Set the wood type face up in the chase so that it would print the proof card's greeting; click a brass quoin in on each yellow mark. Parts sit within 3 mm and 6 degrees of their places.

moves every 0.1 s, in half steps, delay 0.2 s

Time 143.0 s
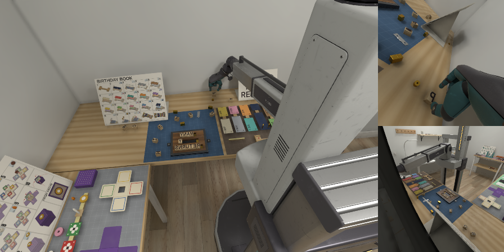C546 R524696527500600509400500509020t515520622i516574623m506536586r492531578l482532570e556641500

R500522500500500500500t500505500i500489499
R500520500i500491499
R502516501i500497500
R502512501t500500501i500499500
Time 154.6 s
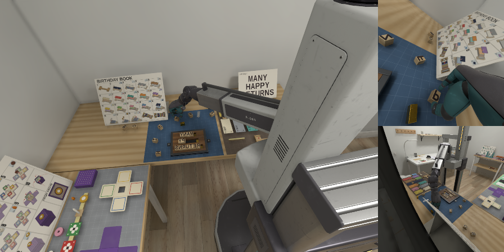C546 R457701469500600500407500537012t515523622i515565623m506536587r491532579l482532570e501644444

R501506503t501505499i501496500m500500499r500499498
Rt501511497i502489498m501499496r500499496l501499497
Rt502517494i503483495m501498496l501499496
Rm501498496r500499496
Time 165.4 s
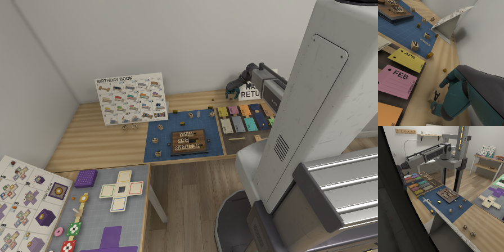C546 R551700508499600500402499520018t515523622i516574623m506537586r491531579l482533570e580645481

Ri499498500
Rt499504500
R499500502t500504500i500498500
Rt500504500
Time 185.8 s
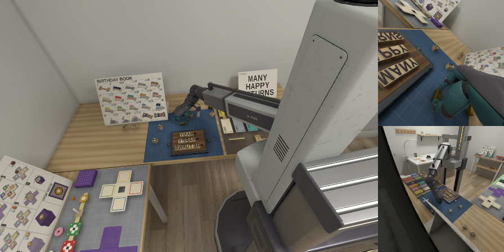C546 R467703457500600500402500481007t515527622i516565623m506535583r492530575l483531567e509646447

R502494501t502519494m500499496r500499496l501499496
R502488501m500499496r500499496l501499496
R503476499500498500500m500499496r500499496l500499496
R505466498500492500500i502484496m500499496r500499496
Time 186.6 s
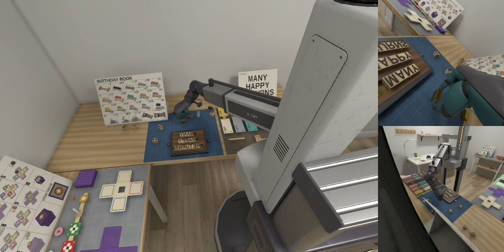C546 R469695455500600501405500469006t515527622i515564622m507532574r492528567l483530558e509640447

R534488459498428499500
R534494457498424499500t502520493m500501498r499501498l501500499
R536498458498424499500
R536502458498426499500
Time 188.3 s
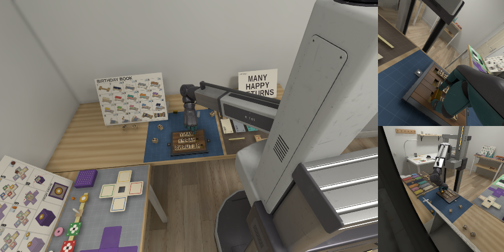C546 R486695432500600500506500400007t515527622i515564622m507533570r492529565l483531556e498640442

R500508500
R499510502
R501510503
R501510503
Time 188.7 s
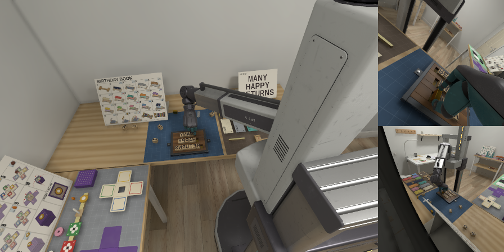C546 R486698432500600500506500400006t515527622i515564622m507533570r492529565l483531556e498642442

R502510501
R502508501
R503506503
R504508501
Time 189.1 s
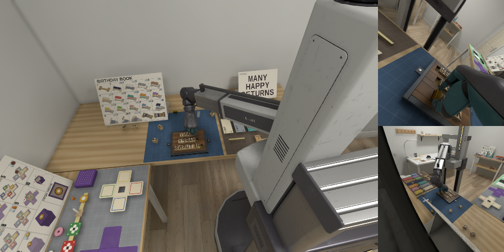C546 R486699432500600500506500400007t515526622i515564622m507533570r492529565l483531556e498643442

hold
hold
R501498503t502516495i502488497r500500498l500500501
Rt500505499i500496500r500500499l500500501
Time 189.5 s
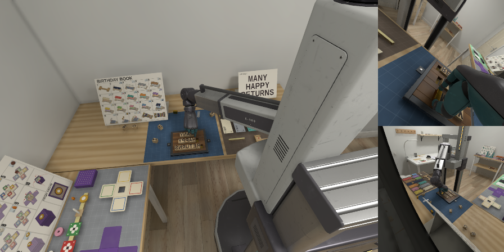C546 R486701432500600500506500400007t515527622i515564622m507533570r492529565l483531556e498644442

Rt500499500i500499500r500500501l501500500
R502498501i500499500r500500501l501500500
Rt500499500i499500500
Rt500499500i500501500r500500499
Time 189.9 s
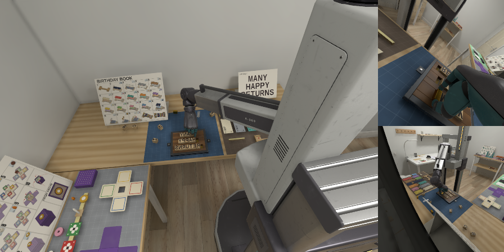C546 R486700432500600500506500400009t515525622i515565623m507533570r492529565l483531556e498644442

Rt500498499i500503500
R501498503t500497499i499504500
Rt500498500i500503500
R501500503t500500501i500503500m500500505r500500503l500500502
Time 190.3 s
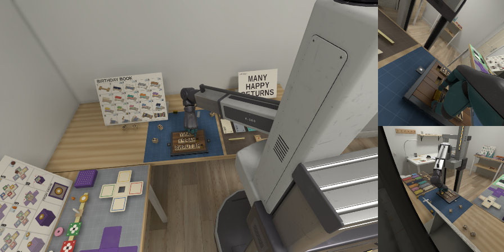C546 R486700432500600500506500400011t515523622i515567623m507533570r492529565l484531556e498644442

Rt500502500m500501505r499501506l499500508
Rt500503500m500502511l499500507
Rm500501506l499501510
R501496503m500501504r500501503
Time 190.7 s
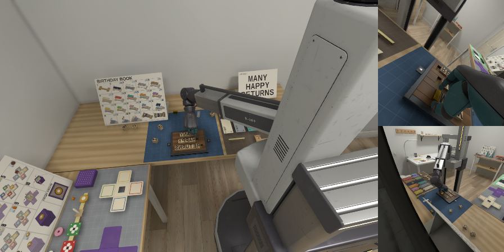C546 R486700432500600500506500400014t515523622i515570623m507533576r492529571l483530562e498644442

R501492503m500501503r500501503
R502486501r500501503l500502504
R501482503m500501503r500501503l501501502
R500482506504500501500m500501503r500501503l501501502
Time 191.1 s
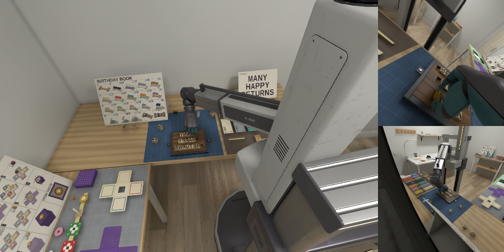C546 R486699432500600500506500400013t515525622i515571623m507535582r491531575l482531568e498643442

R500484511508500501500m499501503l501501502
R500490517513500500500m499501503
R498496523515500501500m500501503
R498502523513500500500l500500501
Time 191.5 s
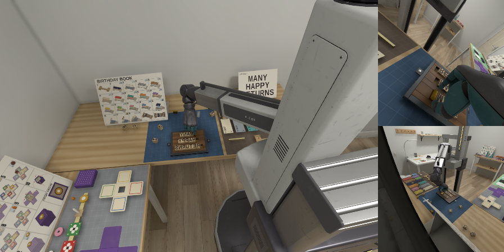C546 R486695434500600504506504400013t515525622i515571623m506536585r492532578l482532570e498639441

R500504519511500500500
R500506511506500500500
R501508504
R501510503
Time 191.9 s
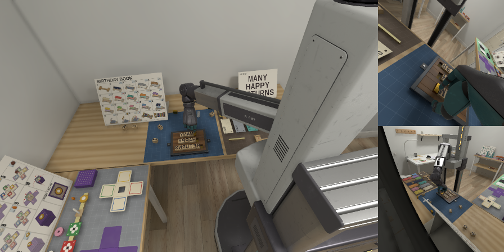C546 R486696438500599513506513401014t515525622i515571623m507536587r491532578l482532570e498638441

R502510501
R502510501
R501514503
R501516503502500501500
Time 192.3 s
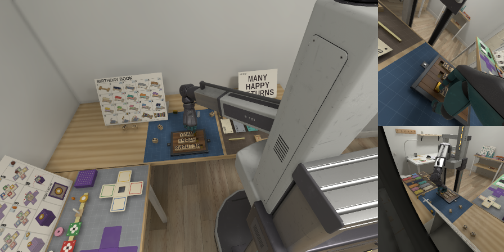C546 R486698438500599513506513401013t515525622i515569623m507536587r491532578l482532571e498639441

R501518503
Ri500503501
hold
Ri500505501
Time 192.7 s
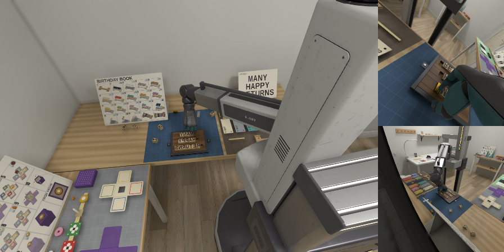C546 R486698438499599513506513401012t515525622i515567622m507536587r491532578l482532571e498639441

Ri500506500
hold
R502514505i499507500
R502508505
R501496504i500507500
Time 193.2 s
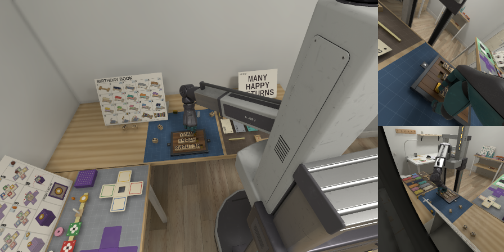C546 R486698438500599513506513401013t515525622i515568623m507536587r491532578l482532571e497639441

R498484506502504501500i500507500
R493470513500514500500t500496500i500507500
R486462527498528499500i500502500
R473466546496546499500t500496500
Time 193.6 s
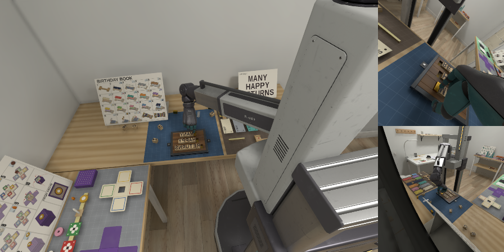C546 R485695439500599513503513401016t515525622i515575623m507536587r491532578l482532571e498638441

R464474560496562499500i500498500
R458482570494574498500
R454488577494580500500
R455494580493580502500
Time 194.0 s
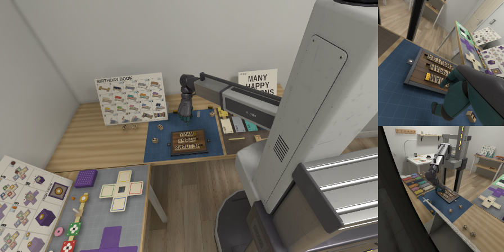C546 R479688449506599510464511407020t515521622i515576623m507536587r491532578l482532571e498632451

R455498580492582504500
R455502580494584504500
R455506580496584505500
R456514576496580505500
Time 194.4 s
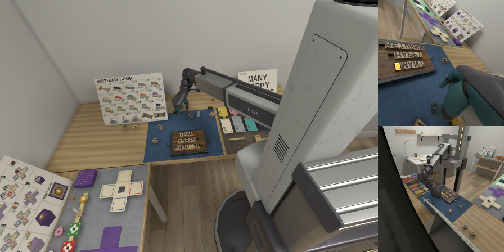C546 R468687466509600498417506445020t515520622i515575623m507536587r491532578l482532571e500632464

R460520573498578506500
R465524562500566506500
R473524548500552506500
R483520530501534504500
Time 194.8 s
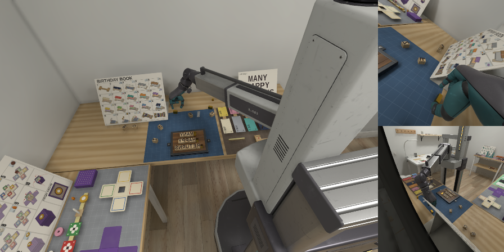C546 R458691482503600491400503502020t515520622i515575623m507536587r491532578l482532571e500636469

R493514514503518503500
R498508506
hold
R502500501500500500500
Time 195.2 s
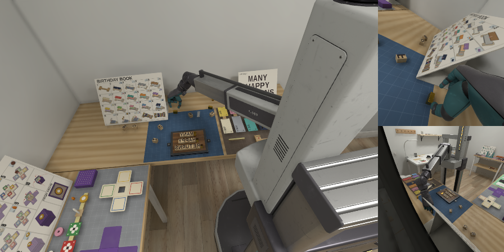C546 R455694488498600491403500523020t515520622i515575623m507536587r491532578l482532571e498640469

hold
hold
R502502501500494500500
R502504501500490500500
R500508500500488500500
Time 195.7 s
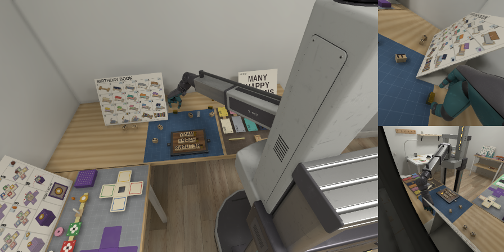C546 R455695488498600492402500522020t515520622i515575623m507536587r491532578l482532571e498640469

R501510498500486500500
R501510498500486500500
R500512500499488502500
R500516500
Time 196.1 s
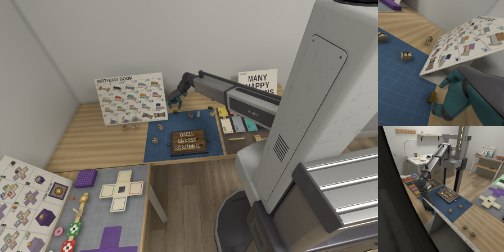C546 R454697487499600492401500513020t515520622i515575623m507536587r491532578l482532571e498642471

R503516499500498500500t500502500i500495500
R501516498t500505500i500492500
R500516500i500492500
R502512501t500504500i501492499
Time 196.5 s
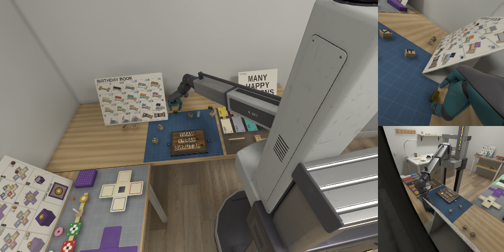C546 R454700487499600492400500509019t515521622i515573623m507536587r491532578l482532571e497645472

R502506501t500504500i501494499
R502502501t500504500i500498500
Rt500504499i500498500m500500499
Rt501510497i501491499m500499496r500499496l501500497
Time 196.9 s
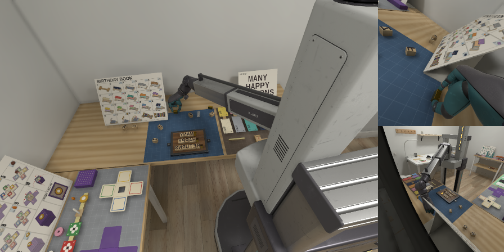C546 R454702487499600492400500509011t515525622i516565622m507536587r491532578l482532571e497647472

Rt502516495i503483496m500498496l502499496
Rt502517494i503482495m500498496r500499496
Rt502519494i503481495m500498496r500499496l502499496
Rm500498496r500499496l501499496
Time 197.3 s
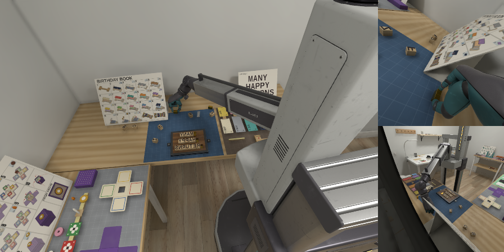C546 R454702487499600492400500509008t515527622i516564623m507535583r492531575l483531567e497647472

Rm500499496r500499496
Rm500499496r500499496l501499496
R502494501m500499496r500499496l501500496
R502484501m500499496r500499496
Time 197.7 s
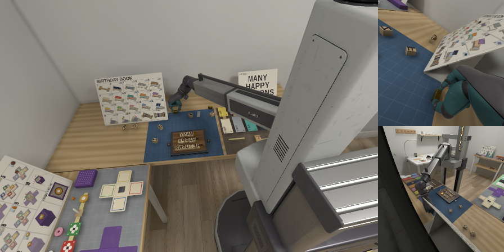C546 R454702487499600492400500509007t515527622i516564623m507533579r492530572l483530563e497647472

R505470493500494500500m500499496r500499496l500500498
R510458482500486500500m500499496r500499496l500500498
R522450461500472500500
R533448442498454499500m500500497r500500496l500501499
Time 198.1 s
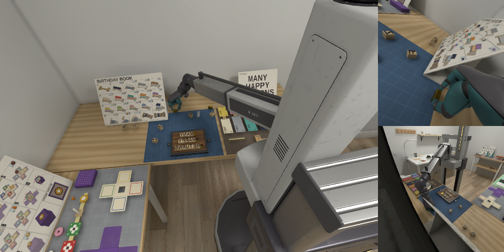C546 R455697485500600492400500504006t515527622i516564623m507532574r492528567l483530558e498642471

R546458419498436499500
R554468400498424499500
R557480391498418499500
R560492390498416499500
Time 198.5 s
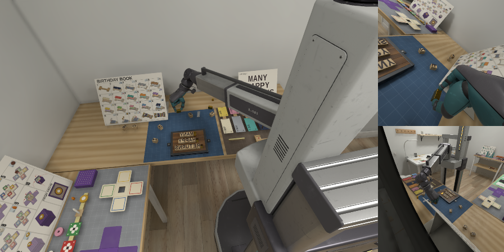C546 R463688470503600493406500467006t515527622i516564623m507532571r492528565l483531557e501635467

R560500390498416499500
R561506388496416499500
R559514392496418499500
R557524397497420497500
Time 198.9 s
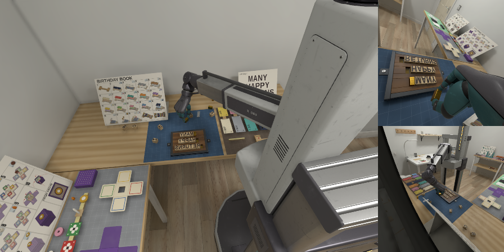C546 R476687446506600497444501417006t515527622i516564623m507532571r492528565l483531557e501633455

R547528415499434497500
R536530434498450499500
R523524459497468497500
R513516481499484497500
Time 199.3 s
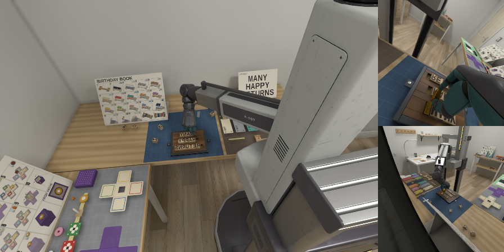C546 R487692425508600501494501400006t515527622i516564623m507532571r492528565l483531557e499636437

R506508496498494499500
R502502501
hold
hold
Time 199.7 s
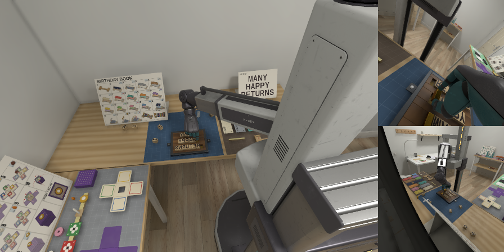C546 R489695421509600500505500400006t515527622i516564623m507532571r492528565l483531557e498640431

R501500503
R501504503500502500500
R499508502
R499510502
R499510502
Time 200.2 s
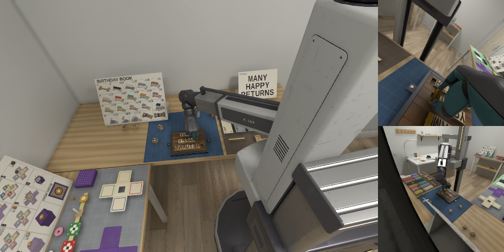C546 R489696421509600500505500400006t515527622i516564623m507532571r492528565l483531557e498641431

R499510502
R501510503
R504510501
R504510501
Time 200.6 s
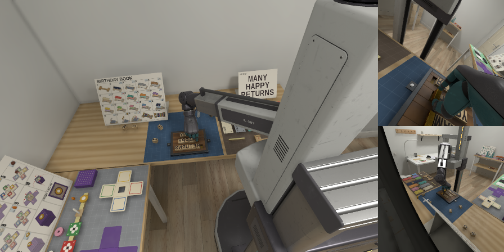C546 R489698421509600500504500400006t515527622i516564623m507532571r492528565l483531557e497642431

R501508503
R501506503
hold
hold
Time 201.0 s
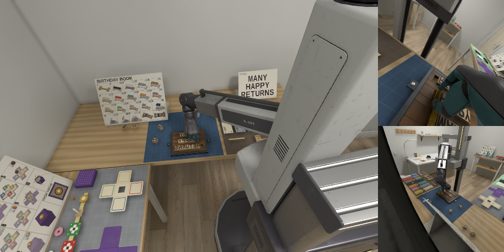C546 R489700421509600500505500400006t515527622i516564623m507532571r492528565l483531557e497644432

hold
Rt501510497i501491498
Rt500499500i500499500r501500500
Ri500501500r501500500
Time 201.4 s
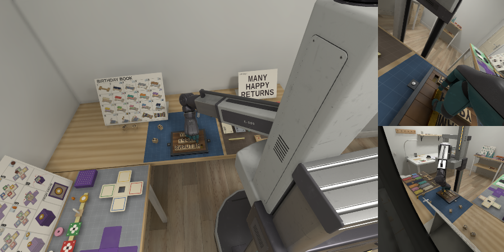C546 R489701421509600500505500400006t515527622i516564623m507532571r492528565l483531557e498644431

Rt500499500r499500500
Ri500501500r499500500
Rt500499500
R502498501t500498500i500502500
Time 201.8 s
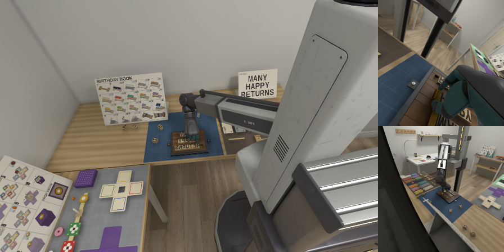C546 R489701421509600500505500400009t515525622i516566623m507532571r492528565l483531557e498644431

Ri500502500
hold
Rm500501503r500500503l500500502
Ri500502500m500500507r500500505l500500508
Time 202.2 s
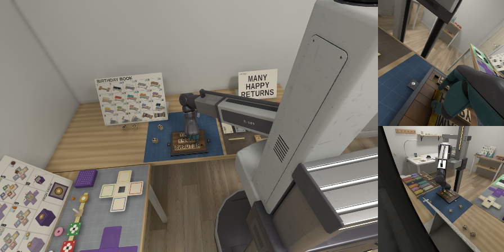C546 R489700420509600500505500400012t515523622i516568623m507532571r492528565l483531557e498644431

Rm500502510r499502509l500500506
Ri500502500m500501506l500501508
R501496503m500501503r499501504
R501492503m500501503r500501503l500501504
R502486501i499501500r500501503
